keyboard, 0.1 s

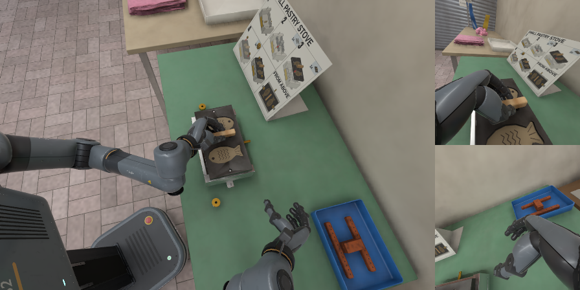R 181 569 73, -10 58 81, 94 33 -12, 69, tips 17 4 124, 27 89 125, 6 89 124, -16 89 121. L 18 594 306, 71 69 14, 20 -1 -98, 11, tips 17 -32 123, 25 -60 124, 6 -60 124, -13 -54 121. Base. Camera 723, 1 91 41, 100 -1 0

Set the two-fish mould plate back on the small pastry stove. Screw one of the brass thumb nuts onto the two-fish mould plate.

R> x1 L> f3 x11
